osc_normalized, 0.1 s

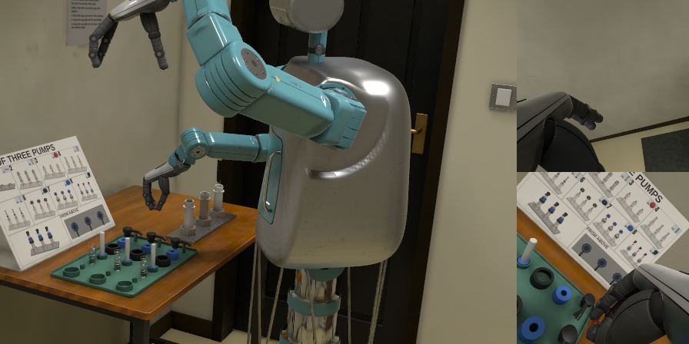R 388 -403 126, 0 1 -100, 87 -49 0, 2, tips 15 37 124, 21 57 125, 4 52 124. L 433 224 605, 0 0 -100, -100 0 0, 96, tips 15 12 123, 21 -106 124, 4 -106 125. Base. Camera 357 1535 761, -13 -96 -26, -99 11 7

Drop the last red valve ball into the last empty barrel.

[-0.104, -0.100, 0.018, 0.000, 0.000, 0.000, 1.00, 0.000, 0.000, 0.000, 0.000, 0.000, 0.000, 0.000, 0.000, 0.000, 0.000, 0.000, 0.000, 0.000, 0.000, 0.000, -1.00, 0.000, 0.000, 0.000, 0.000, 0.000, 0.000, 0.000, 0.000, 0.000, 0.000, 0.000, 0.000]
